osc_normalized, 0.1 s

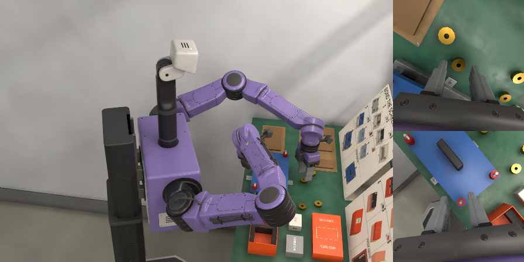R 363 -1 134, 32 26 -91, 64 -77 0, 34. L 570 44 44, 0 0 -100, 11 -99 0, 42. Base. Camera -98 -1337 1325, 14 79 -59, 98 -18 0

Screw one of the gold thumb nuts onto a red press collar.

[0.000, 0.000, 0.000, 0.000, 0.000, 0.000, 0.27, 0.002, -0.003, -0.045, 0.000, 0.000, 0.000, 0.11, 0.000, 0.000, 0.000]
